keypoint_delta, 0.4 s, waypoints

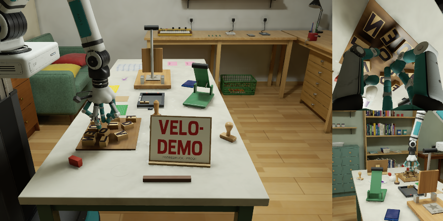R -250 491 1011, 0 100 1, 26 0 97, 31, tips 0 -43 146, 25 -8 109, 8 11 147, -9 11 146, -25 -8 108. Base. Camera 558, 0 40 91, 100 0 0

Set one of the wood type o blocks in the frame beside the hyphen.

R499503499499500495502500504t500497500i500501500m502502500r499502500l500500500 B500500500
